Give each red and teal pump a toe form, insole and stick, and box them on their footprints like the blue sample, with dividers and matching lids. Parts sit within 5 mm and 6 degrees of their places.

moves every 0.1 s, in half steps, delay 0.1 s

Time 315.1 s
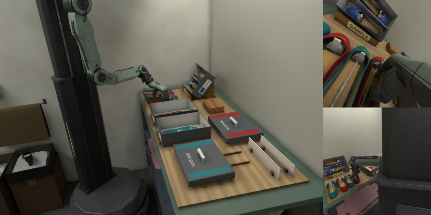C525 R487682669500599488599499489031t519522649i520591650m507552590r487548580e395610615

R500504498
Ri499500500
hold
R498504500i499500500
R496504503500498500500
R497504507500496500500t502500500
R495504507i500499500
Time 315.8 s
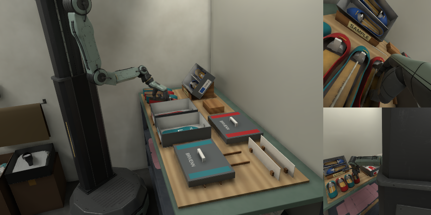C525 R486682670500599488600499491031t519522648i519591650m507552590r487548580e395610615

R495504507500498500500
R497504505500498500500t501499501
R498504502500498500500
hold
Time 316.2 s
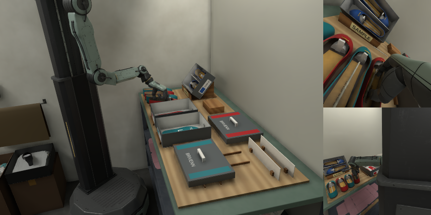C525 R486682671500599489600499492030t520522649i519591650m507552590r487548580e395610615

Rt501498500
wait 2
R500504498
R499502496
R499492496
R499478496
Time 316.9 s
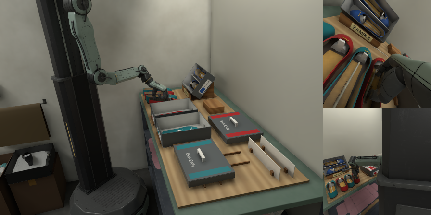C525 R486682670500599489600500492031t520521649i519591650m507552590r487548580e395610615

R500464500t499500500
R500458500t499501500
R500462500
R500470500
